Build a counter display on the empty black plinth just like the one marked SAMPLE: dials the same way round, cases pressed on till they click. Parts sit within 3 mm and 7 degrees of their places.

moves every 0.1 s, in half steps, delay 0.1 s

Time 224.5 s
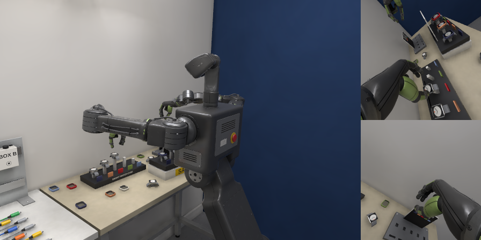C512 R477586665471593522427463557016t515531625i524562625m506562625r490540566l478539559e586559646 L421608595499600504447502415047t515484625i524422626m507422625r490460566l479461559e418555502

L567468460501478502500
L578476455499474503500e503440449
L588484452499470503500e512426458
L593492449501468502500e519422467
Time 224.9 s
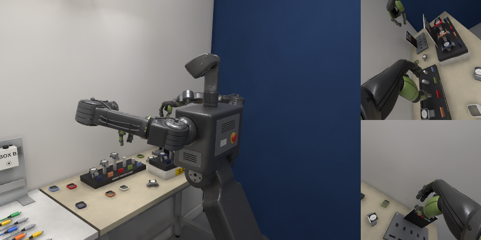C512 R477586665471593522427463557016t515531625i524562625m506562625r490540566l478539559e586559646 L435604587496600503463501407047t515484625i524422626m507422625r490460566l479461559e418542490

L591502450500468500500e525422483
L582510455500470500500
L575522459498472501500
L567532463498472501500
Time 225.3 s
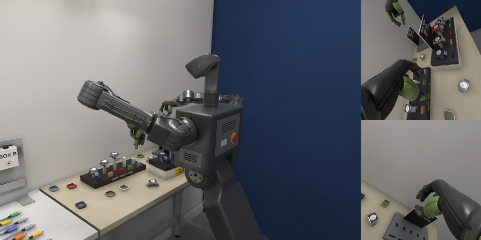C512 R477586665471593522427463557016t515531625i524562625m506562625r490540566l478539559e585559646 L453607578494600502484501401047t515484625i524422626m507422625r490460566l479461559e424527489

L558540468499474503500
L549550472501474502500
L543560478501474502500
L535568482501476502500
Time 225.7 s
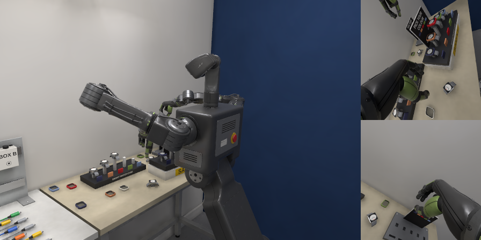C512 R477586665471593522427463557016t515531625i524562625m506562625r490540566l478539559e585559646 L464618572492600500503500400047t515484625i524422626m507422625r490460566l479461559e421536497

L530578484499476503500e491574561
L522580486499478503500e496574556
L515578490499480503500e501578549
L508566494501484502500e502568535
